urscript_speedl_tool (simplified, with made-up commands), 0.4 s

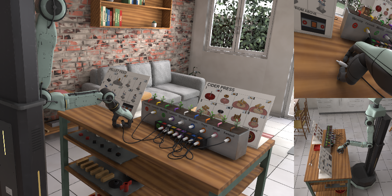R -119 621 1495, -14 97 21, 92 5 38, 11, tips 22 35 129, 23 78 130, 8 53 89, -13 48 79. Base. Camera 1468, 2 28 96, 100 -5 0

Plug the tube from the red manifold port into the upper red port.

speedl(in_tool([0.000, 0.000, 0.000, 0.00, 0.00, 0.00]), a=5)
rq_move(242)
set_thumb([0.001, 0.011, 0.001])
set_index([0.001, -0.011, 0.001])
set_middle([0.000, 0.000, 0.000])
set_ring([0.000, 0.000, 0.000])
set_base([0.000, 0.000, 0.000])
